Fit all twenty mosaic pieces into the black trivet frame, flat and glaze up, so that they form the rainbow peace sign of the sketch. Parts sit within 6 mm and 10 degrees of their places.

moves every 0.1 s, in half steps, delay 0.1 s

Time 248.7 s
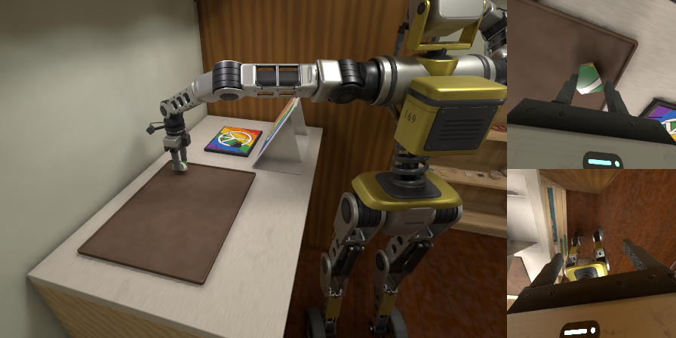C533 R640549504500600499600500506110e704527501 L433635466499600500519500598049e485548427

hold
hold
L502498502500502500500
L507498507500508498500
L518498517500520500500
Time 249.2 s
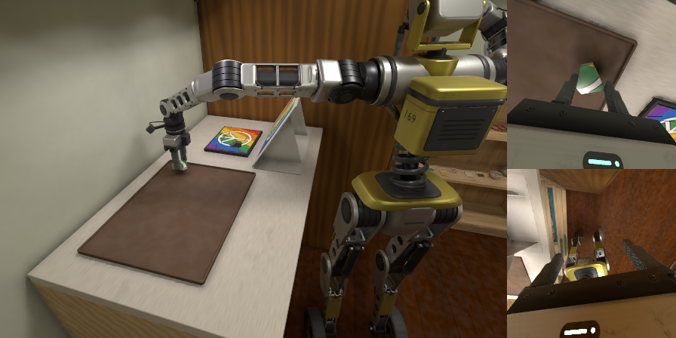C533 R640549504500600499600500506110e704527501 L433635467500600500521500598049e485548427

L530498529500534500500
L544496543500554500500
L558496558500572500500
L570496570500586500500
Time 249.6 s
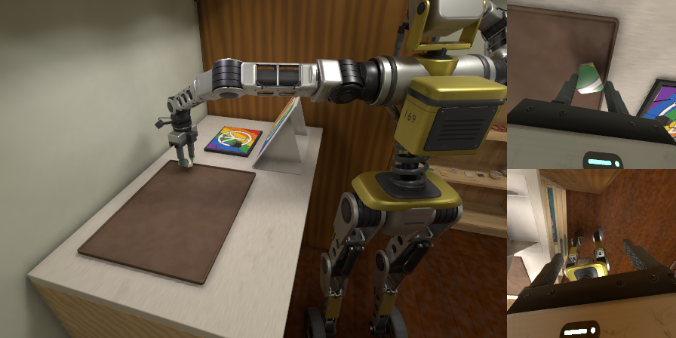C533 R640549504500600499600500506110e704527501 L441635474500600500552500586049e485547427

L578498575500594498500
L579498577500596498500
L579498577500596500500
L581498577500596500500
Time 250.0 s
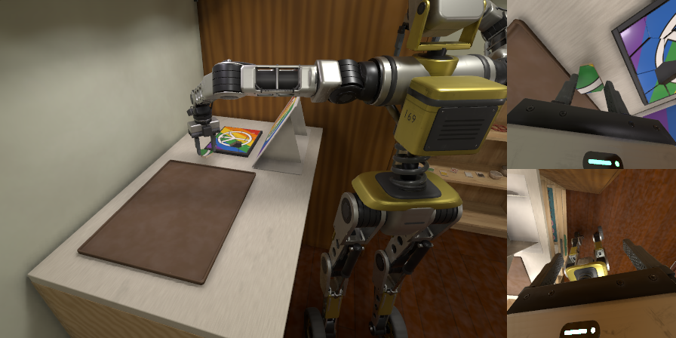C533 R640549504500600499600500506110e704527501 L458634491500600500595500530049e485551431

L579500575500594500500
L572500570500588498500
L563502562500578498500e505530547
L551506550500562500500
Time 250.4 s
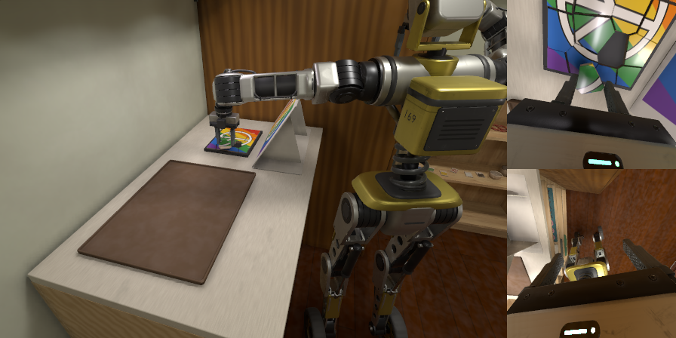C533 R640549504500600499600500506110e704527501 L475634507500600500592500461049e486559440

L537510534500544500500
L522514517500524500500
L509510509500510500500
L502506502500504500500
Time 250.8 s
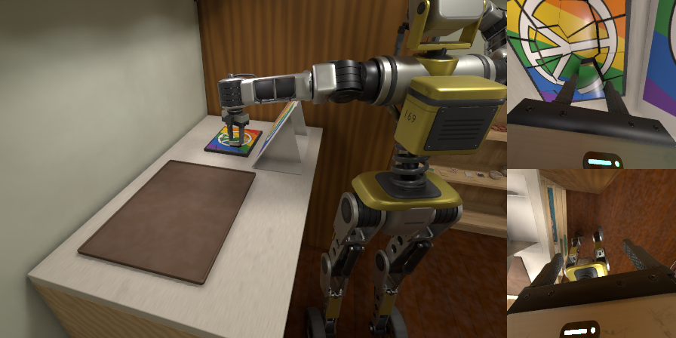C533 R640549504500600499600500506110e704527501 L482636513500600500577500436049e487562444

hold
hold
hold
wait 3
L500504500
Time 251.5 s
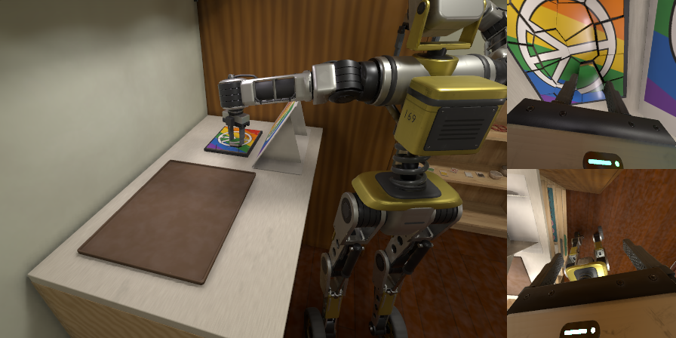C533 R640549504500600499600500506110e704527501 L482637513500600500577500436049e487562444

L502510498500498500500
L502512498
L500512500
L500510500
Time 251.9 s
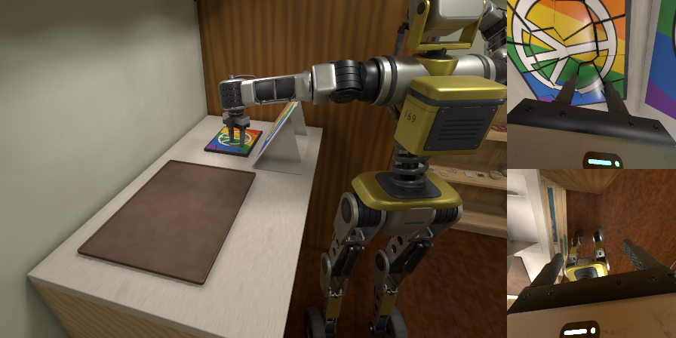C533 R640549504500600499600500506110e704527501 L482639513500600500577500436049e487563445

L500506500
hold
hold
L500500500500500500515
L500500500500500500506
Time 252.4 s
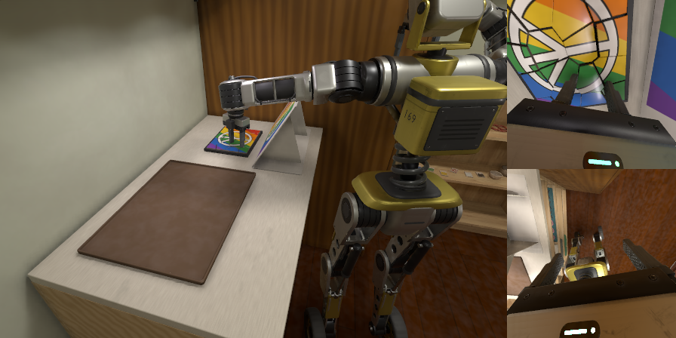C533 R640549504500600499600500506110e704527501 L482640513500600500577500436049e487563445

hold
hold
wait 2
L500492500
L498484502500500500511
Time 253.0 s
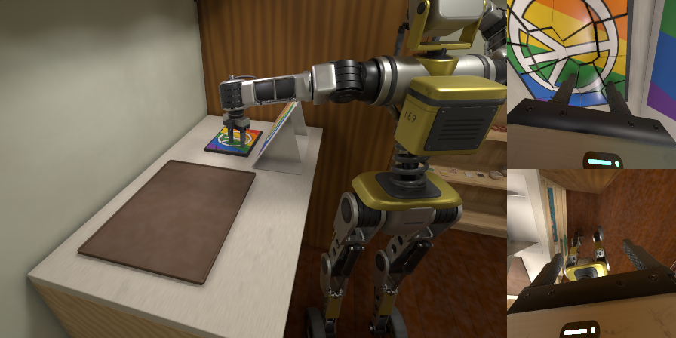C533 R640549504500600499600500506110e704527501 L482640513500600500577500436055e487563445

L495470505
L493458509500500500517
L487448516
L482444524500500500516
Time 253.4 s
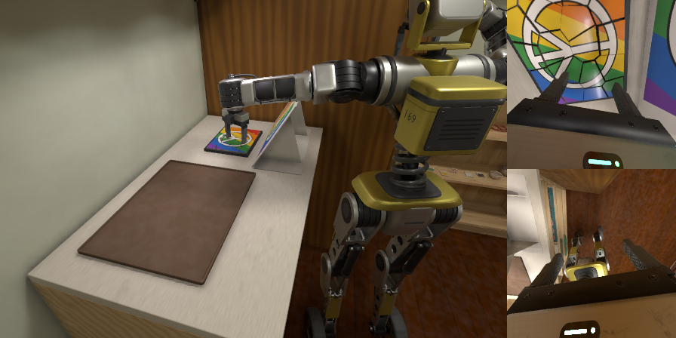C533 R640549504500600499600500506110e704527501 L481632515500600500577500436083e487561445

L479440531
L475438533500500500511
L475440533
L475444531
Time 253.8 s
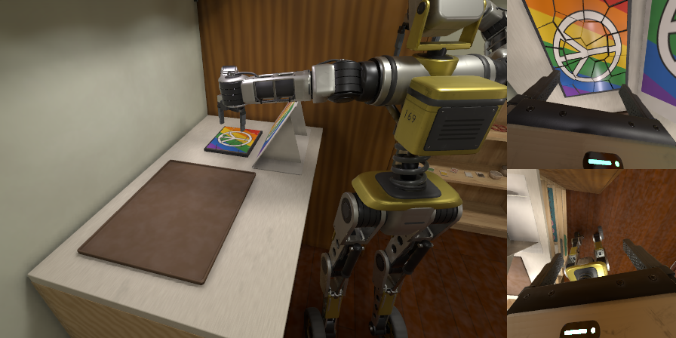C533 R640549504500600499600500506110e704527501 L476618521500600500577500436110e488561451

L480452525
L487462516
L493474509
L495486505
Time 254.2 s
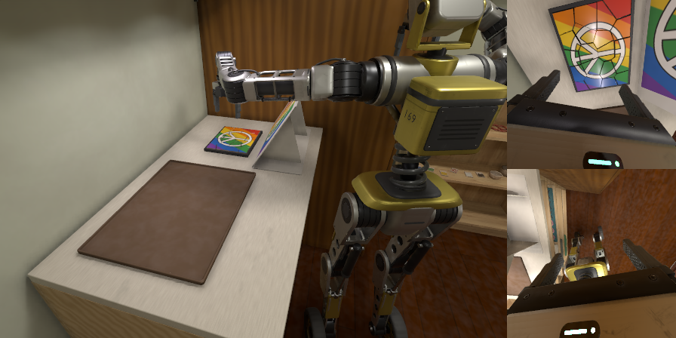C533 R640549504500600499600500506110e704527501 L473609526500600500577500436110e490560457

hold
L500500500
hold
hold
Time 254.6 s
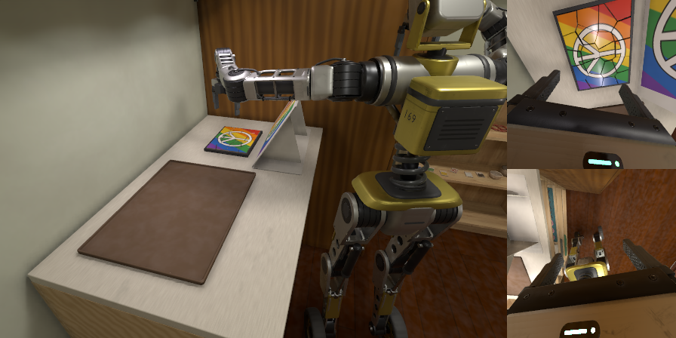C533 R640549504500600499600500506110e704527501 L472607527500600500577500436110e490560457

hold
hold
hold
hold
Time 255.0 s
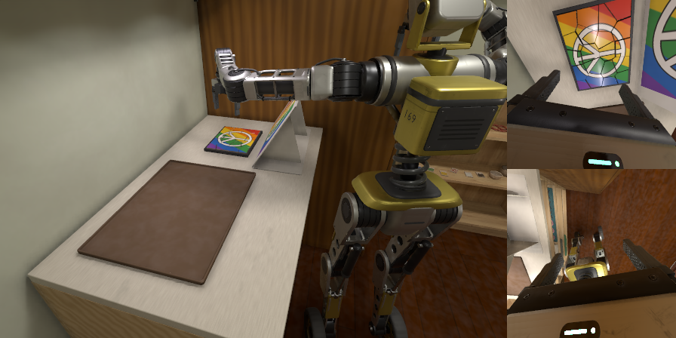C533 R640549504500600499600500506110e704527501 L472607527500600500577500436110e490560457

hold
hold
hold
hold
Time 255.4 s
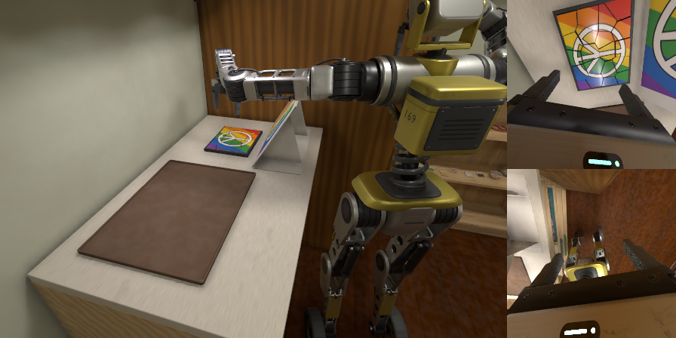C533 R640549504500600499600500506110e704527501 L472607527500600500577500436110e490560457

done
